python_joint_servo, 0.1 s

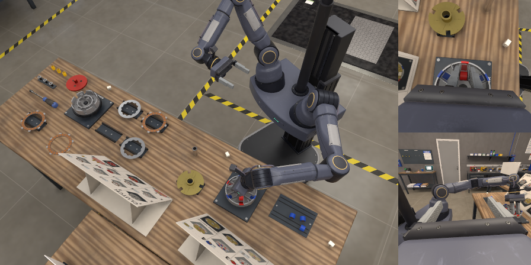R joints 24 18 25 109 53 88 54, 344 -58 283, -31 95 -7, 94 32 9, 110. L joints 50 72 92 71 110 -83 -46, 603 265 72, 21 -47 -86, -91 -41 0, 24. Torso joints 523. Base. Camera 946 697 1329, -24 -49 -84, -84 53 -7
right.servo_j([0.427, 0.320, 0.441, 1.898, 0.934, 1.539, 0.937])
right.gripper.move(0.110)
left.servo_j([0.867, 1.258, 1.599, 1.238, 1.915, -1.443, -0.796])
left.gripper.move(0.024)
torso.move(0.523)
base.move(0.000, 0.000, 0.000)

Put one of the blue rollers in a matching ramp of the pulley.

left.servo_j([0.854, 1.236, 1.608, 1.223, 1.931, -1.462, -0.791])
